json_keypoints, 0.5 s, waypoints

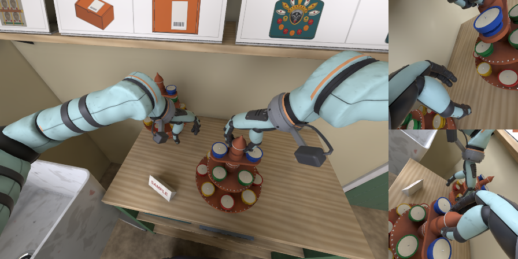R 403 -83 1007, 0 -1 -100, 55 84 -1, 21, tips 12 23 104, 17 57 105, 3 56 104. L 480 48 943, 0 0 -100, -64 77 0, 49, tips 13 -8 104, 18 -70 105, 4 -70 105. Base. Camera 192 5 1290, 67 5 -74, 6 -100 -1
{"right": {"points": [403.7, -82.7, 1126.7, 392.1, -100.6, 1006.8, 414.5, -66.4, 1006.5], "thumb": [11.8, 22.5, 104.4], "index": [17.5, 56.6, 105.4], "middle": [3.1, 55.6, 104.3]}, "left": {"points": [479.7, 48.3, 1063.4, 457.5, 74.9, 943.5, 501.8, 22.0, 943.4], "thumb": [13.0, -8.4, 104.5], "index": [18.3, -70.0, 105.3], "middle": [3.7, -69.9, 105.4]}, "base": [0.0, 0.0, 0.000]}

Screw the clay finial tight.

{"right": {"points": [404.3, -82.6, 1127.2, 390.5, -82.1, 1007.3, 416.4, -83.3, 1007.1], "thumb": [13.8, 34.7, 101.1], "index": [17.2, 47.4, 103.0], "middle": [3.3, 53.5, 103.4]}, "left": {"points": [479.9, 48.4, 1063.4, 457.7, 74.9, 943.4, 502.1, 21.8, 943.3], "thumb": [13.2, -8.8, 104.5], "index": [18.2, -70.2, 105.3], "middle": [3.7, -70.1, 105.4]}}
